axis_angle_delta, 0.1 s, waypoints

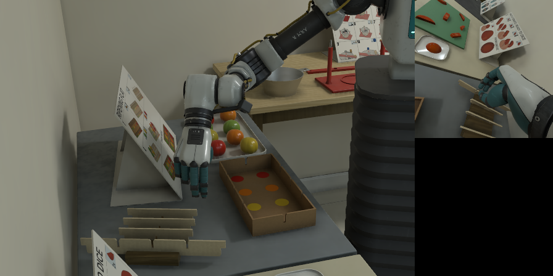R 488 -495 156, 5 -3 -100, 100 9 5, 2, tips 16 41 121, 23 58 124, 6 58 123, -10 40 65, -21 39 59. Base. Camera 1474 -228 749, -88 -22 -42, -22 97 -5

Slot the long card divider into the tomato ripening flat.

position: 1.1 -1.2 -1.0; rotation: 0.46 -0.41 -0.79 2.4; gripper: 1.8; thumb: -0.1 -1.1 0.3; index: 0.1 0.5 0.1; middle: 0.0 0.5 0.2; ring: 0.0 0.0 0.2; little: 0.0 0.0 0.2
base: 0.0 0.0 0.0
